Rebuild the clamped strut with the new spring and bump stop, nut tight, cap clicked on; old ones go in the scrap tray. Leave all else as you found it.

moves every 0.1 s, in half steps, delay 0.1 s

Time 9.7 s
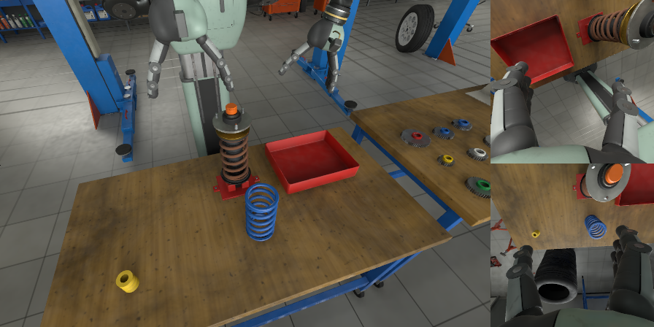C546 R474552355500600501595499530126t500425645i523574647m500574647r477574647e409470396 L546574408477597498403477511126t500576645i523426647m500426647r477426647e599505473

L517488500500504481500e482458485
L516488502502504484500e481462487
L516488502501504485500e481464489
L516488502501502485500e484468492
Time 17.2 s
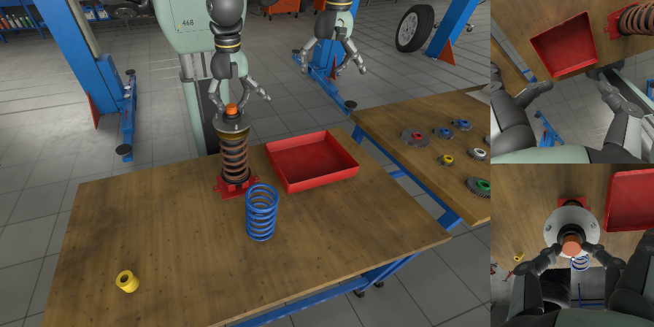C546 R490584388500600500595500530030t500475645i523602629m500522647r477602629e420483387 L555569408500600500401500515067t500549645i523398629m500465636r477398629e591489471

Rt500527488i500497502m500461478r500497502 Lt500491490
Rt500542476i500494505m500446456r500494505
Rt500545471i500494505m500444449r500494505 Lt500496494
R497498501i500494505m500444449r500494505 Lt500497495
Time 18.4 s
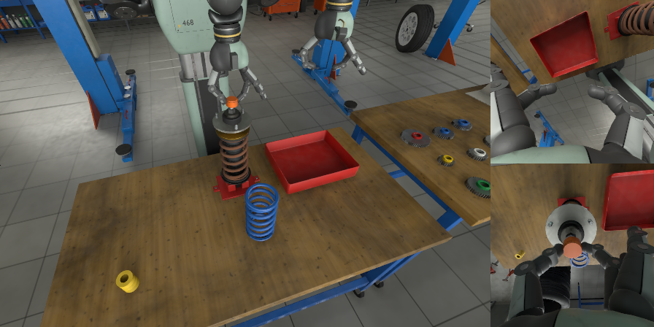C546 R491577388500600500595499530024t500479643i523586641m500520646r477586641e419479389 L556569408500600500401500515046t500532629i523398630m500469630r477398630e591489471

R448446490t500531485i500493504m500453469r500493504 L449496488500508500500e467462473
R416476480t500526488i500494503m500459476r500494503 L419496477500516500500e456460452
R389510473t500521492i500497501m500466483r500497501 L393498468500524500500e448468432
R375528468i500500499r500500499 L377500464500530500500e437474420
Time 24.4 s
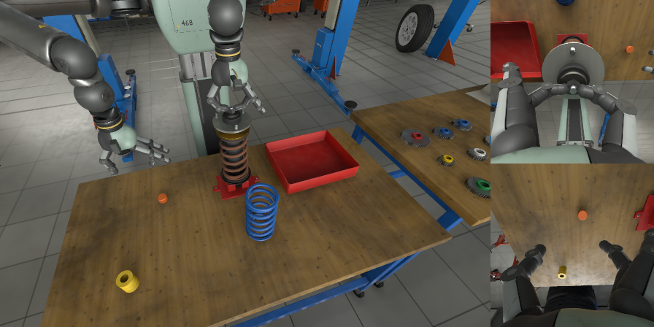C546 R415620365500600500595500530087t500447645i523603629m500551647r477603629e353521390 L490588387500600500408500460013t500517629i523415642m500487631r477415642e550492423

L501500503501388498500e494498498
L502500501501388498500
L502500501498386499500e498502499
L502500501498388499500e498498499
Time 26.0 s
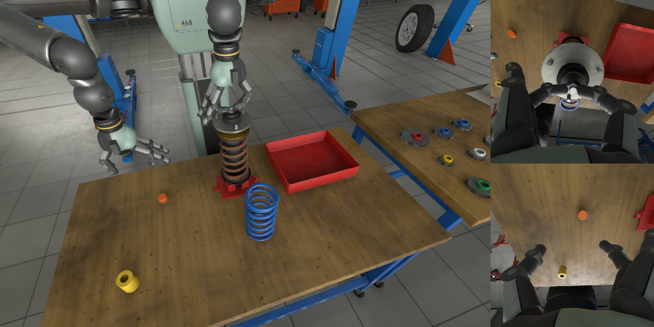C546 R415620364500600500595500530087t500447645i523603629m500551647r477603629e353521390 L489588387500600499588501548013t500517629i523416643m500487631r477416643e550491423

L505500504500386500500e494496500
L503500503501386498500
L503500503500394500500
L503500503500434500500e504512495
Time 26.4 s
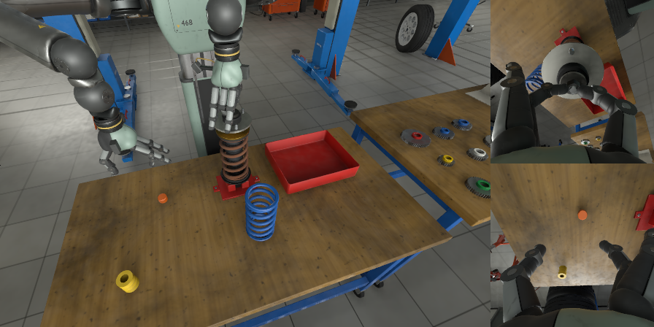C546 R415620364500600500595500530087t500447645i523603629m500551647r477603629e353521390 L489587386500600500524500597013t500517629i523416643m500487631r477416643e550492423

hold
hold
hold
L502502505500500500500
hold
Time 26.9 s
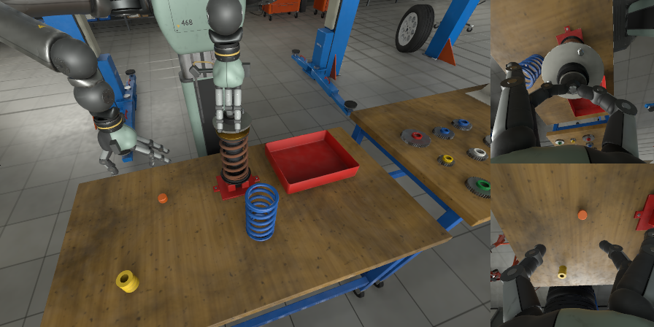C546 R415620364500600500595500530087t500447645i523603629m500551647r477603629e353521390 L490587387500600500505500600013t500517629i523416643m500487631r477416643e551493423

R503498503
R505498504
R505496504
hold
hold
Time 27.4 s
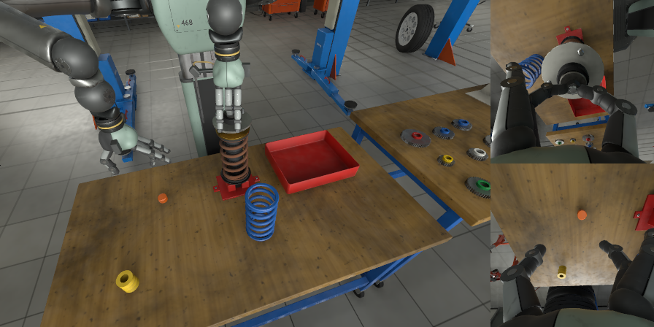C546 R416620365500600500595500530087t500447645i523603629m500551647r477603629e354521390 L490587387500600500505500600013t500517629i523416643m500487631r477416643e551493423

L503502503500506500500t500477482m500537465
L503502503500510500500t500488493i500498499m500521487r500498499
L502502505500508500500t500501500i500499500m500501500r500499500
Lm500500501
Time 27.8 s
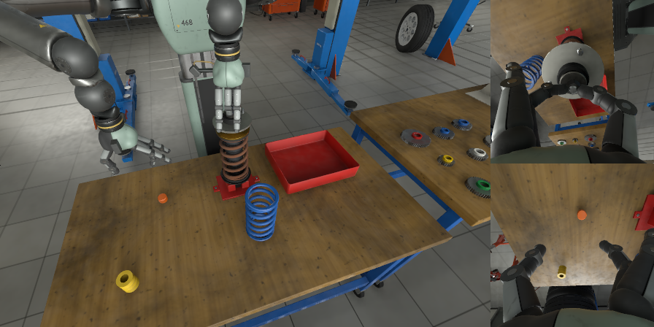C546 R416620365500600500595500530087t500447645i523603629m500551647r477603629e354521390 L489587387500600499509501600013t500517629i523416643m500487631r477416643e551493423

L503502503500504500500t500501500
L501502503500512500500t500501500i500501500m500500499r500501500
L501500503500552500500t500502500i500497498m500498499r500497498
L501498504500594500500t500505500i500494497m500495499r500494497e490482505
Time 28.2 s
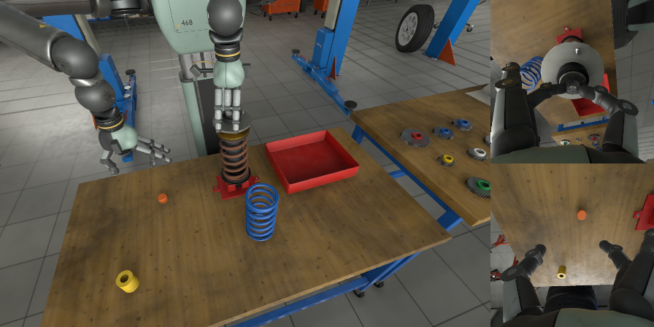C546 R416620365500600500595500530087t500447645i523603629m500551647r477603629e354521390 L490588387500600500518500598017t500519629i523417643m500485632r477417643e550493423

L501498504500612500500t500508500i500488492m500491499r500488492
L499498504502616501500i500490493m500491498r500490493e487476508
L499498502502618501500t500502500i500495496m500496499r500495496
L501498503500620500500i500491493m500499500r500491493e486474510
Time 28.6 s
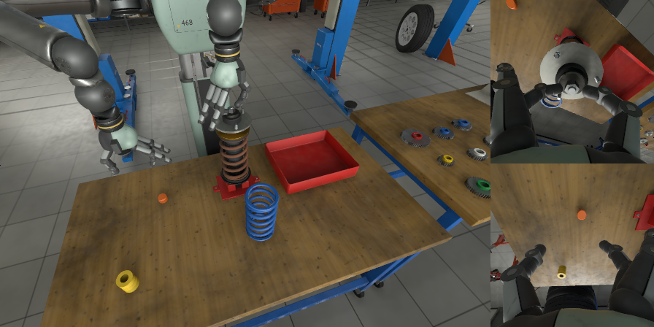C546 R416620365500600500595500530087t500447645i523603629m500551647r477603629e353521390 L489588387500600500585500553032t500526629i523406637m500476630r477406637e548488425

L503500503499618502500i500494495m500502500r500494495
L503498503499616502500i500494495r500494495e486476510
L503498503500618500500m500501500
L501498504500618500500i500498498r500498498
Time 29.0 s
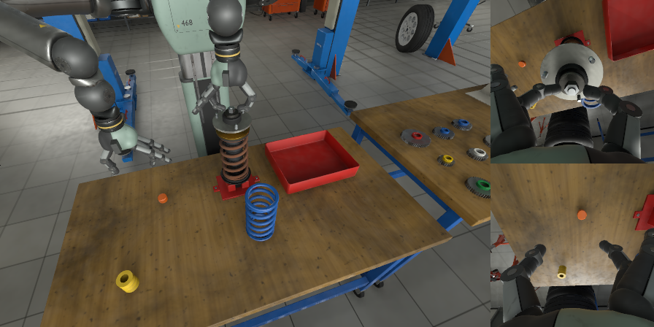C546 R416620365500600500595500530087t500447645i523603629m500551647r477603629e353521390 L489588387500600500598500479031t500525629i523400631m500477630r477400631e546483426

L501498504500618500500t500499500e480476510
L503498503500618500500i500499499r500499499
L503498503500620500500e476474513
L503500503500616500500i500497497r500497497
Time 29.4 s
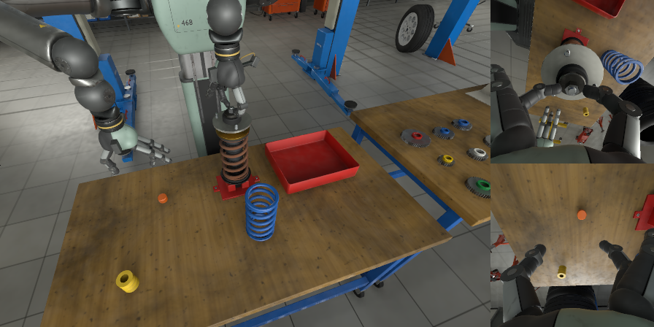C546 R416620365500600500595500530087t500447645i523603629m500551647r477603629e354521390 L490588387500600500546500411030t500525629i523400631m500477630r477400631e542478429

L503498503500618500500
R501498503 L501498503502618501500e473478511
L502498501502618501500
L502498501499618502500
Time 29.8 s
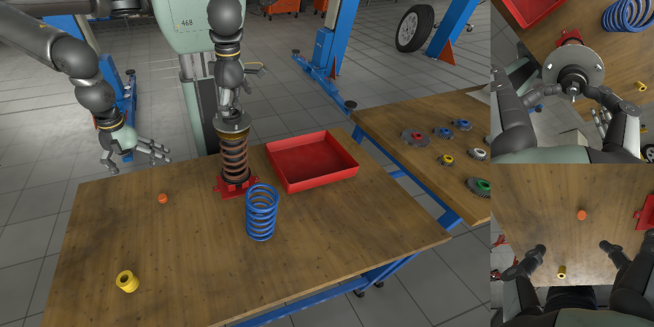C546 R416620365500600500595500530087t500447645i523603629m500551647r477603629e354521390 L490588387500600500452500412030t500524629i523399631m500477630r477399631e535471432

L501498503499618502500e473480511
L503498503500618500500
L501498503500618500500
L501500503500616500500
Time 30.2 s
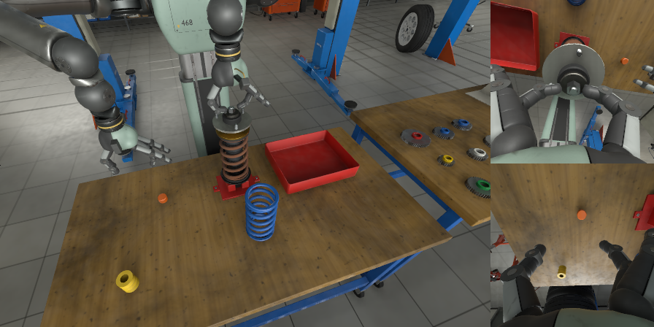C546 R416620365500600500595500530087t500447645i523603629m500551647r477603629e354521390 L490588387500600500404500472030t500524629i523400631m500477630r477400631e531468435

L501500503500616500500e484494503
L501498503502608501500
L502498501501570503500e501502498
L502498501499526502500
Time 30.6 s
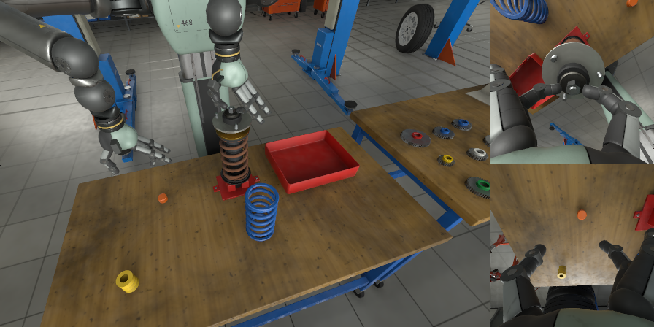C546 R416620365500600500595500530087t500447645i523603629m500551647r477603629e354521390 L490588387500600500415500553030t500524629i523400631m500477630r477400631e526466436

hold
hold
L501498504500492500500t500499500i500498498m500501500r500498498e506508494
L498498506500486500500t500495500m500504500e514512490
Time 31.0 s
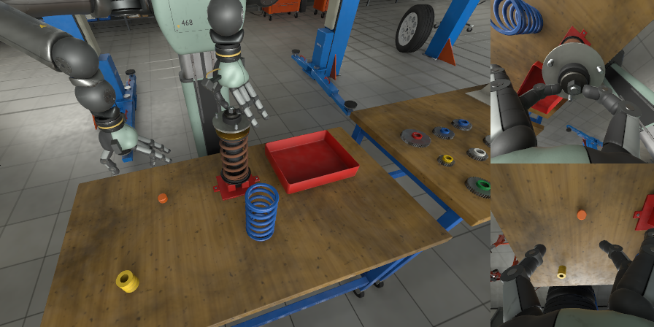C546 R416620365500600500595500530087t500447645i523603629m500551647r477603629e354521390 L490588387500600500422500562030t500524629i523400631m500477630r477400631e527466436

L501500504500488500500e517514489
L501500503500486500500m500504500e520518486
L501498503500448500500t500497500m500504500e538530477
L501498504500406500500m500504500
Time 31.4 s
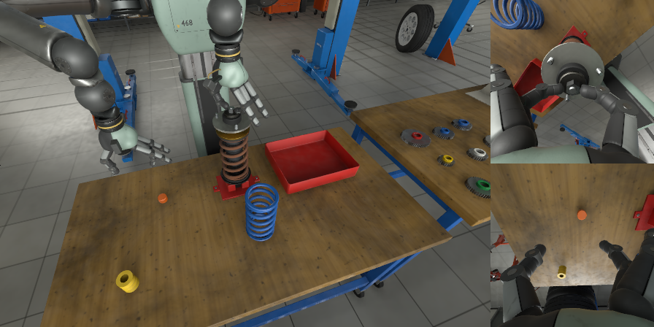C546 R416620365500600500595500530087t500447645i523603629m500551647r477603629e354521390 L489588387500600500414500551021t500520629i523400632m500481630r477400632e533470433

L502500505498386499500t500497500m500504500
L501500504499386497500t500500499m500502499
L501500504501382498500t500495497i500500499m500510495r500500499
L501500503500380500500t500490494i500503502m500516490r500503502
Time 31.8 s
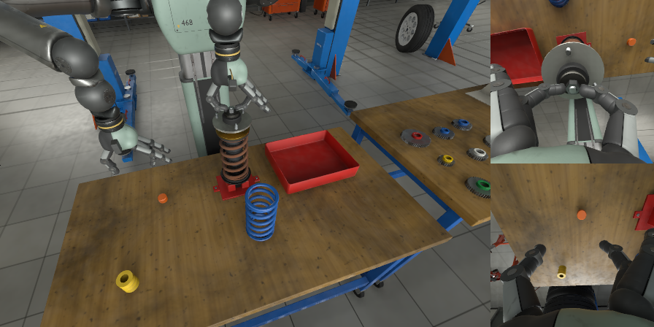C546 R416620365500600500595500530087t500447645i523603629m500551647r477603629e354521390 L489588387500600500405500470018t500519629i523400632m500484630r477400632e540476430

L501498503498382499500t500489494i500505504m500517490r500505504e519524488
L501498503498382499500t500488494i500505504m500517491r500505504
L501498503500382500500i500503502r500503502
L501498503500384500500i500502501m500518490r500502501e513524488
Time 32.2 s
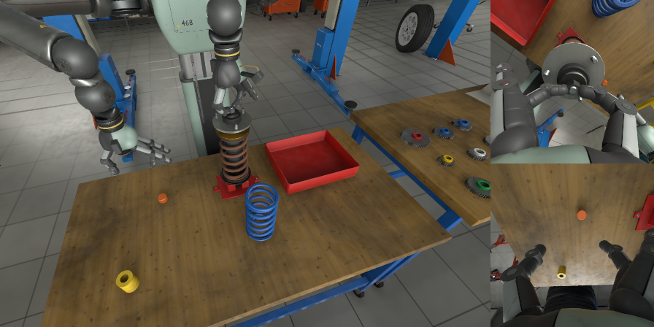C546 R416620365500600500595500530087t500447645i523603629m500551647r477603629e353521390 L489588387500600500461500408014t500517628i523408638m500486629r477408638e545482427

L501500503500382500500i500502501r500502501
L501500503500382500500i500504502r500504502
L501500503500382500500i500505503r500505503e510526489
L501500503500384500500i500506503r500506503e503514492
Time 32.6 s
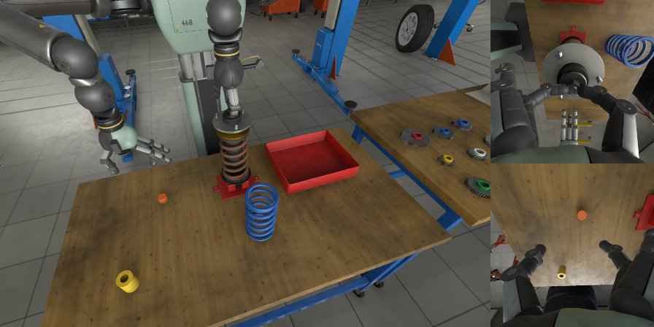C546 R416620365500600500595500530087t500447645i523603629m500551647r477603629e354521390 L489588387500600500547500412014t500517628i523412640m500486630r477412640e548487425

L501500503498382499500
L501500504498382499500i500504502r500504502e506520489
L502500505500382500500i500504502r500504502
L502500505500382500500
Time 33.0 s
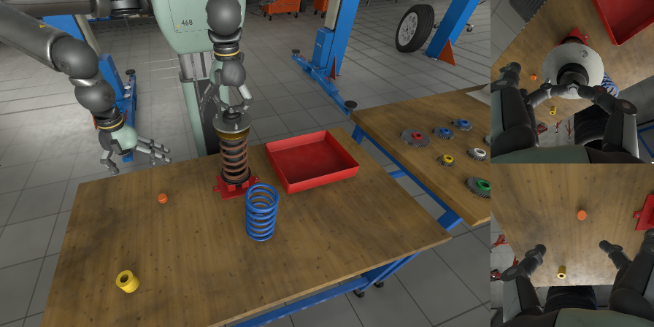C546 R416620365500600500595500530087t500447645i523603629m500551647r477603629e354521390 L489588387500600499595500468014t500517628i523417643m500486630r477417643e549489424

L501500504500382500500e499508496
L501500504500380500500i500503501r500503501e494498500
L501500504500384500500e496502499
L501500504500382500500e501510496
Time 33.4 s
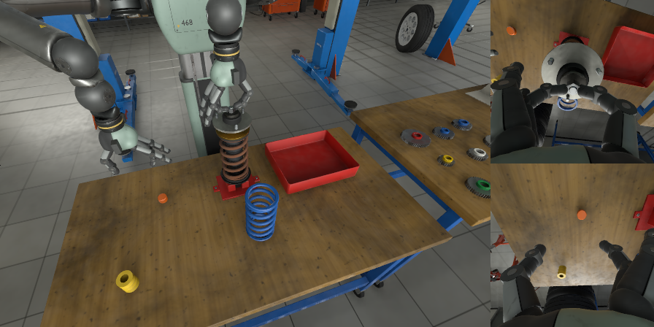C546 R416620365500600500595500530087t500447645i523603629m500551647r477603629e353521390 L489587387500600500579500562014t500517628i523422645m500486630r477422645e550492423

L501500504500382500500
L501500504500390500500e499502497
L501500504500432500500
L501500504501476498500
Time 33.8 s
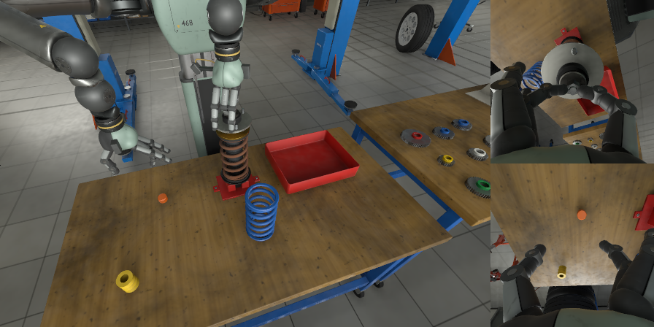C546 R416620365500600500595500530087t500447645i523603629m500551647r477603629e353521390 L490587387500600500510500600014t500517628i523423645m500486630r477423645e550492423

hold
L501500504500500500500
hold
hold
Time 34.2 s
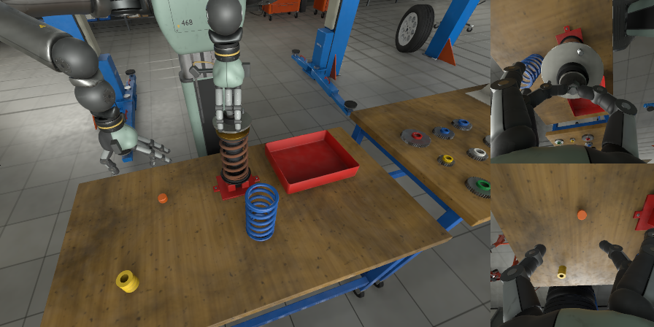C546 R416620365500600500595500530087t500447645i523603629m500551647r477603629e353521390 L490587387500600500504500600014t500517628i523423645m500486630r477423645e550492423

L501502504500506500500t500491495m500514492
L501502504500510500500t500497499m500505498
L501502504500508500500t500501500m500500501e494496500
L499502504500512500500m500499500
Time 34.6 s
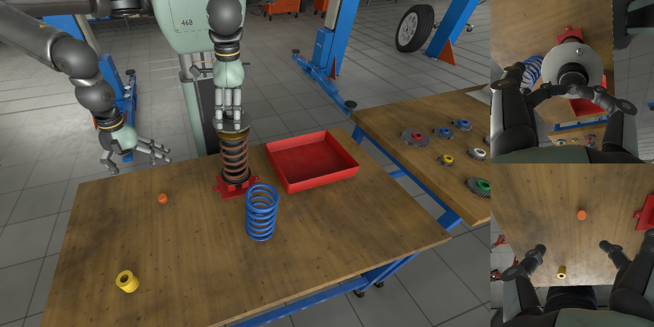C546 R416620365500600500595500530087t500447645i523603629m500551647r477603629e353521390 L490588387500600500508500600014t500517628i523423645m500485630r477423645e550492423

L499502504500552500500t500501500
R501498503 L501500503500594500500t500501500m500500499e490482505
L501498503500612500500t500503500m500498499
L501498504499618502500t500507500i500492496m500494499r500492496e486474510
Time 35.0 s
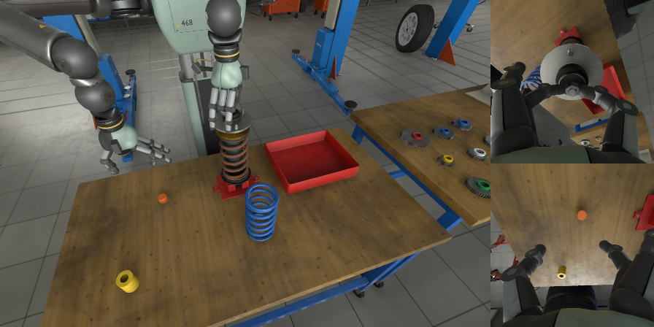C546 R416620365500600500595500530087t500447645i523603629m500551647r477603629e353521390 L489588387500600500543500590018t500519628i523423645m500483630r477423645e549490424

L501498504499618502500t500507500i500484491m500493500r500484491
L501498503500618500500i500483490m500495501r500483490
L501498503502618501500t500501501i500484489m500499501r500484489e480476508
L501498503502620501500
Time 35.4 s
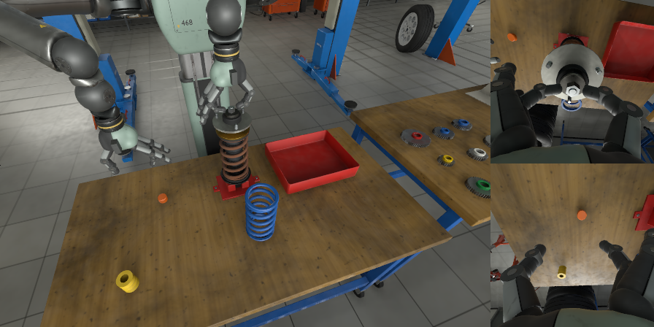C546 R416620365500600500595500530087t500447645i523603629m500551647r477603629e354521390 L489588387500600500599500513031t500525628i523407637m500477630r477407637e545483426

L503498503500620500500i500493495r500493494
L502500505499618502500t500499500i500496497r500496497e481476512
L503498503499616502500i500498498
L501498503500618500500r500499499
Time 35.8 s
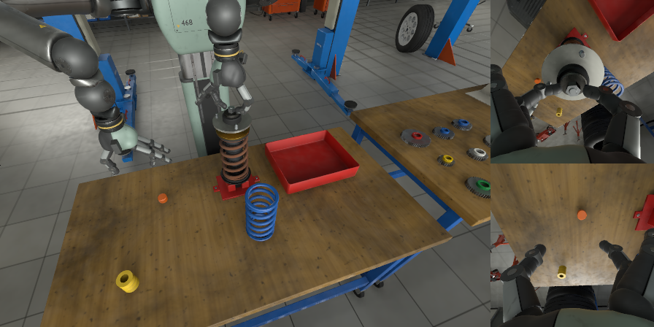C546 R416620365500600500595500530087t500447645i523603629m500551647r477603629e354521390 L489588387500600500573500432030t500525629i523398630m500478631r477398629e541477429

L501498503500618500500e475478510
L501498503500618500500
L504498501500620500500e474476512
L503500503500618500500
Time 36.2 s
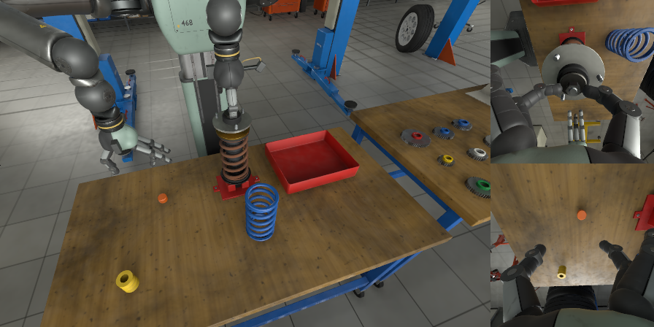C546 R416620365500600500595500530087t500447645i523603629m500551647r477603629e354521390 L489588387500600500505500400029t500525629i523398629m500478631r477398629e537473431

L503498503501618503500e472480513
L501498503501620503500
L501498503500616500500
L501498503500616500500
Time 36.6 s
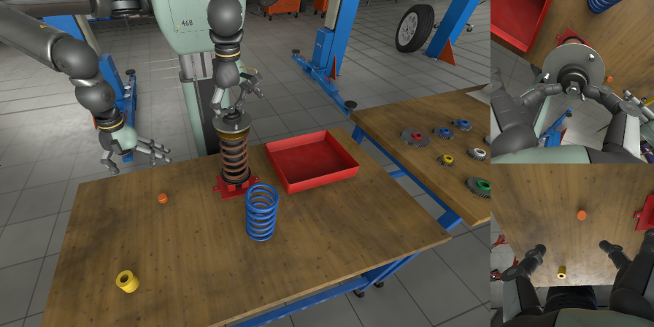C546 R416620365500600500595500530087t500447645i523603629m500551647r477603629e354521390 L490588387500600500426500433029t500525629i523398629m500478631r477398629e531469434

L501498503499618502500
L502498501499618502500e484494503
L502498501500620500500e497502497
L501498503500610500500
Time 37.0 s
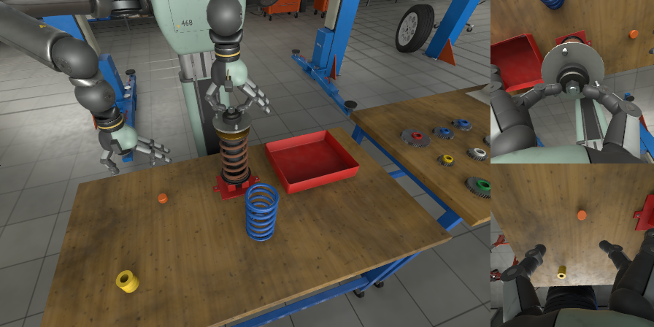C546 R416620365500600500595500530087t500447645i523603629m500551647r477603629e354521390 L489588387500600500403500525029t500525629i523398629m500478631r477398629e526466436

L501500503500568500500
hold
hold
L501498503499500502500
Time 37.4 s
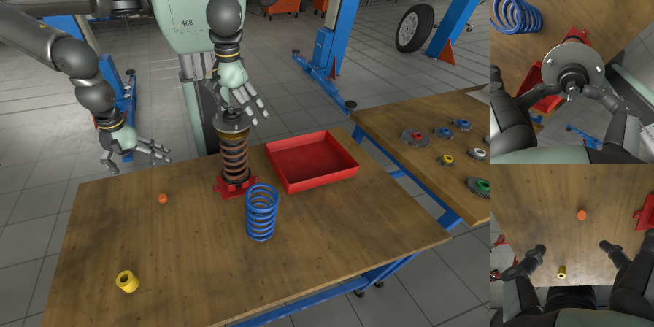C546 R416620365500600500595500530087t500447645i523603629m500551647r477603629e354521390 L489588387501600500422501562029t500525629i523398629m500478631r477398629e525465437

hold
hold
L501498504500518500500t500498500m500502500e515510488
L501498504500532500500t500495500m500505500e524516485
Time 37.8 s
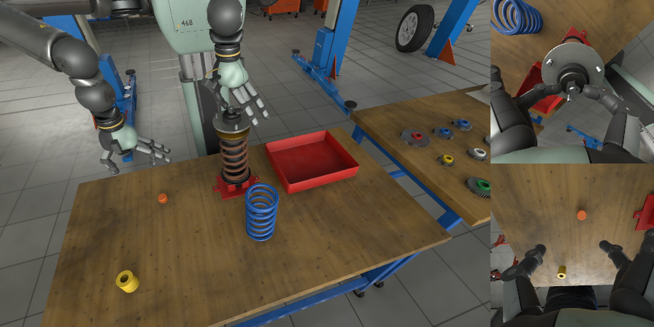C546 R416620365500600500595500530087t500447645i523603629m500551647r477603629e354521390 L490588387500600500423500564029t500524629i523398629m500478631r477398629e527466436

L502498501500522500500m500505500e522516487
L501500503500500500500t500496500m500505500e522520485
L501498504500454500500t500497500m500505500e538530477
L502500505500410500500t500497500m500505500
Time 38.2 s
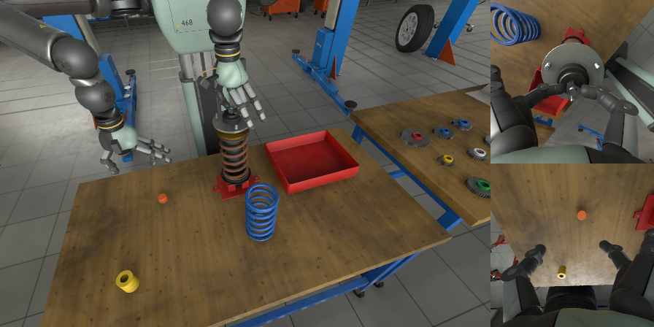C546 R416620365500600500595500530087t500447645i523603629m500551647r477603629e354521390 L489588387500600500428500569019t500520629i523398629m500483631r477398629e533470433

L503500503500390500500t500497500m500500499
L501498504500388500500t500499499m500504498
L501498504499388497500t500494496i500503503m500511494r500503503
L501500503499388497500t500490493i500505505m500518489r500505505
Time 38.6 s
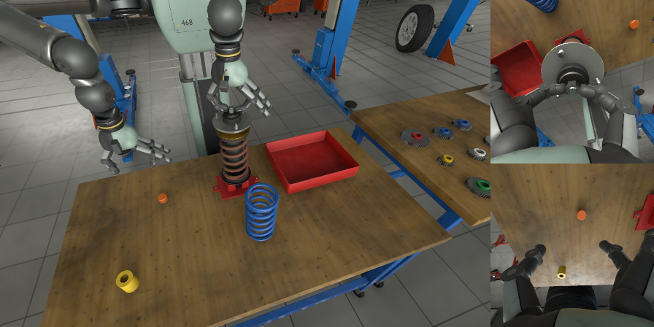C546 R416620365500600500595500530087t500447645i523603629m500551647r477603629e354521390 L489588387499600500400499506018t500519630i523398629m500484631r477398629e539474431

L501498504500388500500t500489493i500506505m500519488r500506505e517524487
L499498502500386500500t500488494i500506505m500520489r500506505
L499498502498386499500t500488493i500506505r500506505
L501498503498388499500i500507505r500507505
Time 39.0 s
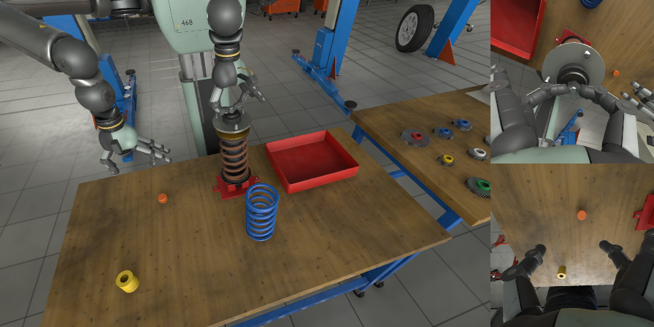C546 R416620365500600500595500530087t500447645i523603629m500551647r477603629e354521390 L489588387500600500429500429015t500518629i523404634m500485630r477404634e543479428

L501498503500386500500i500507505m500520488r500507505e514524490
L501498503500386500500
L501498503498386499500i500504503r500505503
L501498503498386499500e510522489
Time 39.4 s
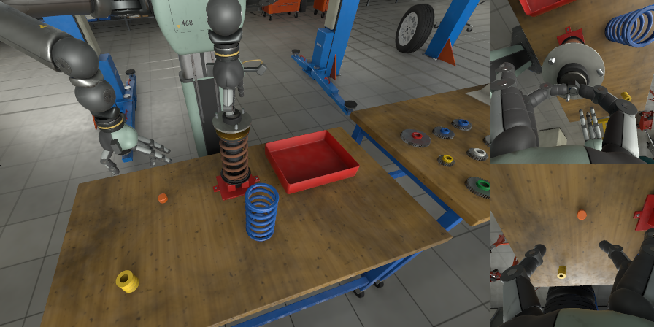C546 R416620365500600500595500530087t500447645i523603629m500551647r477603629e353521390 L489588387500600500516500401015t500518629i523411640m500486630r477411640e547486425

L501498503500386500500i500501500e503512492
L501498503500386500500i500499499r500503501
L501498503498386499500e507520492
L501498503498388499500r500503502
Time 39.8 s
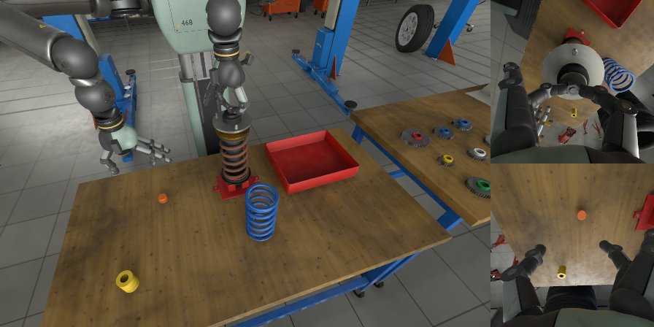C546 R416620365500600500595500530087t500447645i523603629m500551647r477603629e354521390 L489588387500600500578500438015t500518629i523415642m500486630r477415642e548489424

L501498503500386500500r500505502e505520491
L503500503500388500500e496500499
L502500505500388500500r500502501
L501498504499386497500r500502501e496500499
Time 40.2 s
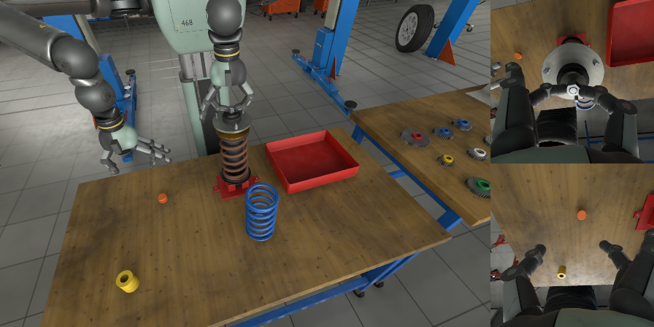C546 R416620365500600500595500530087t500447645i523603629m500551647r477603629e353521390 L489588387500600500599500517015t500518629i523416643m500486630r477421645e550491423

L502498505501388498500e494496500
L501498504500386500500
L501498504500388500500e507518492
L501500504500392500500
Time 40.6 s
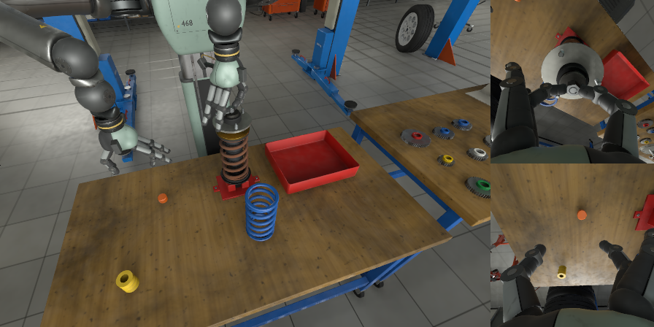C546 R416620365500600500595500530087t500447645i523603629m500551647r477603629e353521390 L489588387500600500544500590015t500518629i523416643m500486630r477422645e551493423

L501500504500432500500
L501500504500474500500
hold
hold
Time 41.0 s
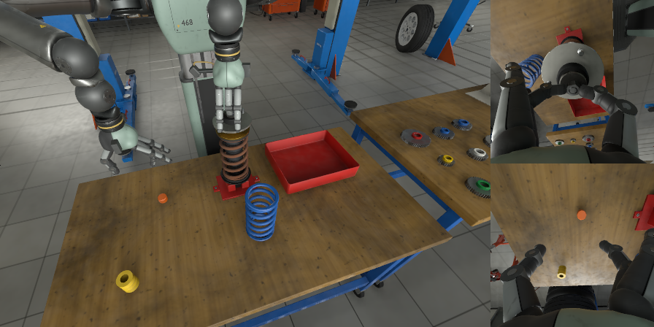C546 R416620365500600500595500530087t500447645i523603629m500551647r477603629e353521390 L489588387500600500504500600015t500518629i523416643m500486630r477422645e551495422

L501500504500506500500t500491495i500497498m500515492
L501500504500510500500t500497499i500499499m500506498
L501500504500508500500t500501500i500499500m500500501
L501500504500514500500m500499500
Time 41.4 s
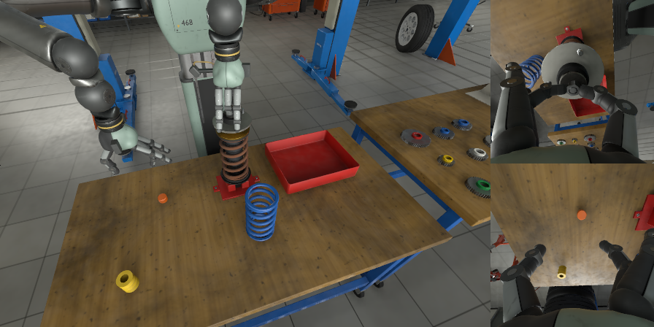C546 R416620365500600500595500530087t500447645i523603629m500551647r477603629e353521390 L489588387500600500508500600015t500518629i523417644m500485631r477422645e551495422

L501500504500552500500t500501500i500498499e492488504
L501500504500592500500t500502500m500499499
L501498503500614500500t500504500i500497498m500496499r500495498
L501498503502620501500t500507500i500492495m500493499r500489494e487474508
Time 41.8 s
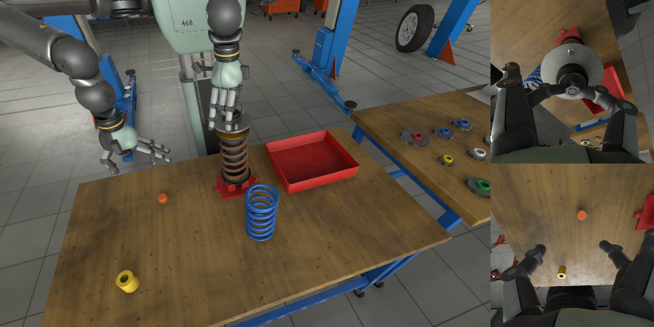C546 R416620365500600500595500530087t500447645i523603629m500551647r477603629e353521390 L489588387500600499553500585019t500520629i523415643m500483631r477422645e550492423

L501498504502618501500i500493496m500493499r500486492
L501498504500618500500t500503500i500489492m500496500r500484489
L501498503499616502500t500501500i500493495m500499500r500487491e487476508
L502498501499618502500t500499500i500492494r500490492
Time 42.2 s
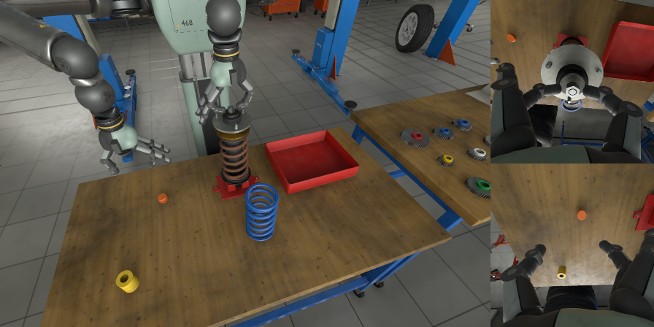C546 R416620365500600500595500530087t500447645i523603629m500551647r477603629e353521390 L489588387500600500597500524031t500525629i523409638m500477630r477408638e548487425

L501498503500618500500i500493494r500494495
L502498505500618500500e481476510
L503498503500618500500i500496496
L501498503500616500500r500499499
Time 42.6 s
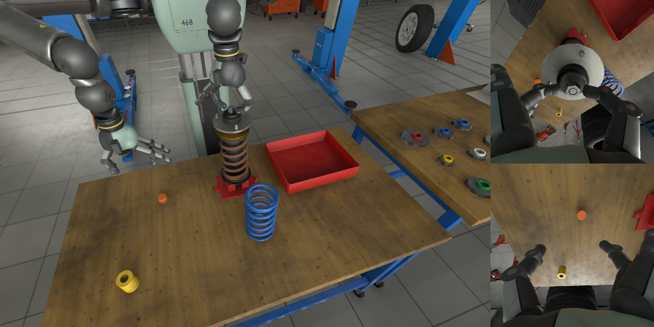C546 R416620365500600500595500530087t500447645i523603629m500551647r477603629e354521390 L489588387500600500580500440030t500524629i523401632m500477630r477399630e544482427

L501498503502620501500e477476511
L503498503502620501500i500498498
L503498503499616502500
L503498503499616502500e476476513
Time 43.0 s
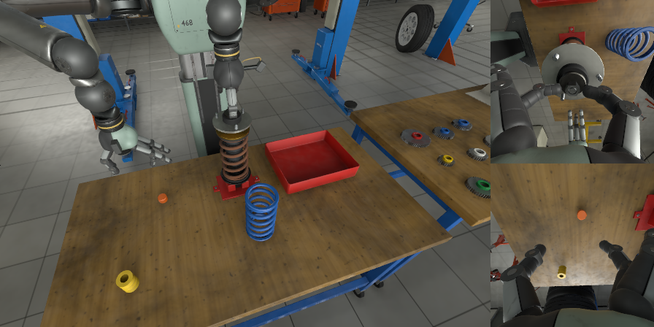C546 R416620365500600500595500530087t500447645i523603629m500551647r477603629e354521390 L489588387500600500494500400030t500524629i523402633m500477630r477398629e539475430

L502498501500618500500i500497498
L501498503500620500500
L501498503499620502500i500496496
L503498503499618502500i500497497e470480513
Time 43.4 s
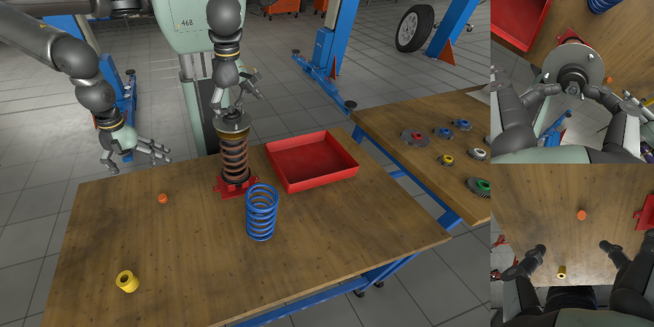C546 R416620365500600500595500530087t500447645i523603629m500551647r477603629e354521390 L489588387500600500426500433030t500524629i523401632m500477630r477398629e535471432

L504500501500618500500
L501498503500620500500
L499498502500618500500i500499499
L501498503500610500500e486496503
